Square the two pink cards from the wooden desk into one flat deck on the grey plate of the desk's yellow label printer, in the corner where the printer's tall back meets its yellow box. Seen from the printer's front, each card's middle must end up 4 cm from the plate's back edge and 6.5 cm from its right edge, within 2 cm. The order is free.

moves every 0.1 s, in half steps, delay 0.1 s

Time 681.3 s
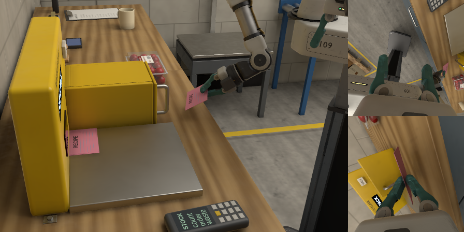C529 R524633525417556504556583497001e542538558 L581565439500600500416500554072e647475458

R504490389501488504500
R504490389501490504500
R502488387499490504500
R489490392499488504500
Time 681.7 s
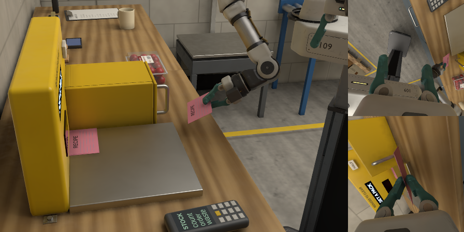C529 R524631503416554499554584501001e537548550 L581565439500600500416500554072e648476458

R472490400499488504500
R441492422499488504500
R416492448499488504500
R398492468498488502500
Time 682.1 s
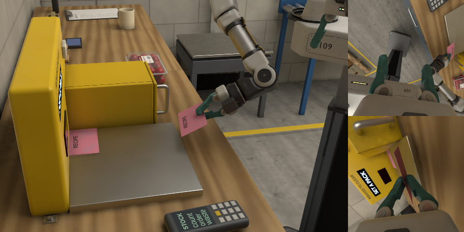C529 R513630486415552492552586505001e532550542 L581565439500600500416500554072e648476458

R393492477498488502500e495466497
R394494479498488502500
R394494480499490504500
R393496483501490504500
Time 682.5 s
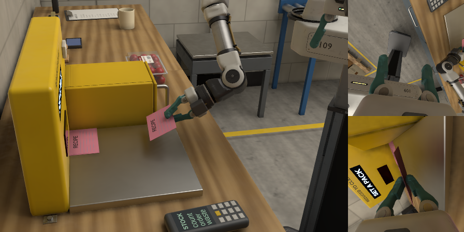C529 R491629481415550485549587508001e531545540 L581565439500600500416500554072e648476458

R393500485500492502500
R391506487498494502500
R394512493498496502500
R395518497
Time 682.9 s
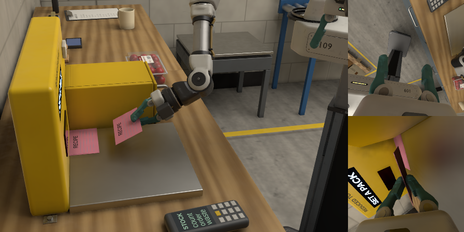C529 R469631478414548482547587510001e529545535 L581565439500600500416500554072e648476458

R400520500
R423516501
R445510503
R471504506
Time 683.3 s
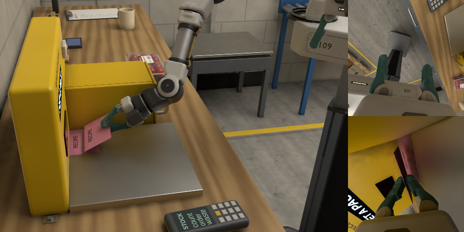C529 R453635477415548481547587510001e527551528 L581565439500600500416500554072e648476458

hold
hold
hold
hold
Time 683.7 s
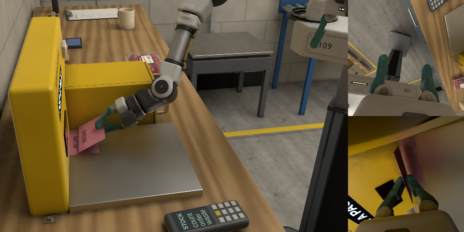C529 R451636477415548481547587510001e527551528 L581565439500600500416500554072e648476458

hold
hold
R502496502
hold
R502496502
R502496502
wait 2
R493502504
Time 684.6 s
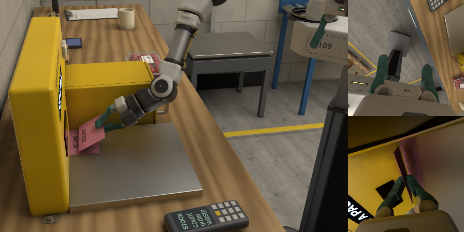C529 R451636478415548481547587510001e527551528 L581565439500600500416500554072e648476458

R483508507
R479512506
R481514506
R488516502
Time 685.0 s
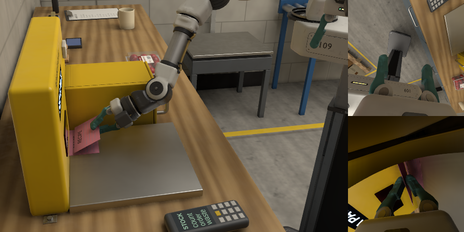C529 R447638479415548481547588510001e528554526 L581565439500600500416500554072e648476458

R496514501500500500510
R502506500500500500508
hold
hold
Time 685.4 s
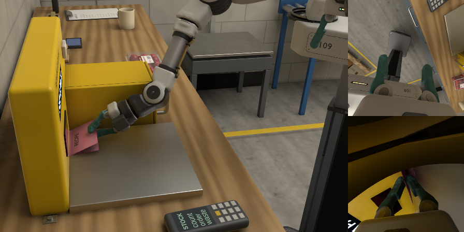C529 R446640479415548481547588510001e528556525 L581565439500600500416500554072e648476458

hold
R502498502
R500496502502500498500
R496488501504500487500
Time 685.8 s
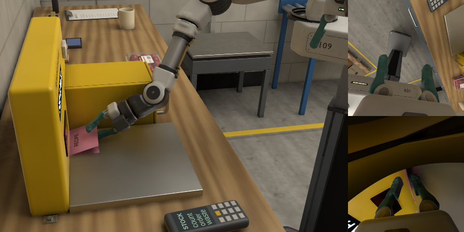C529 R446641479415549481548587511014e528556525 L581565439500600500416500554072e648476458

R491480498507500474520
R487480496508500468500
R485486497507500466538
R489494498507500466500
